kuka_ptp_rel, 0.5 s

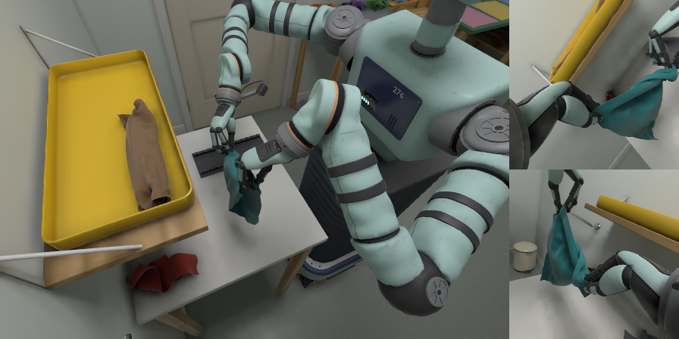R joints 74 69 -64 121 76 -40 66, 488 -70 219, -2 47 -88, 85 48 23, 0, tips 11 31 106, 18 42 106, 3 44 106. L joints 74 40 -34 120 100 -140 111, 493 88 296, 10 3 -99, -98 18 -9, 0, tips 11 -34 104, 19 -39 105, 4 -42 107. Torso joints 227. Base. Camera 614 335 709, -26 -53 -80, -91 41 3

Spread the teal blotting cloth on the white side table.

R: PTP_REL {A1 -10.95, A2 -5.35, A3 6.54, A4 1.19, A5 -18.08, A6 -2.49, A7 23.57}
L: PTP_REL {A1 5.64, A2 1.06, A3 -5.25, A4 -3.14, A5 1.08, A6 0.75, A7 0.37}
SET_torso({t1 1.3})
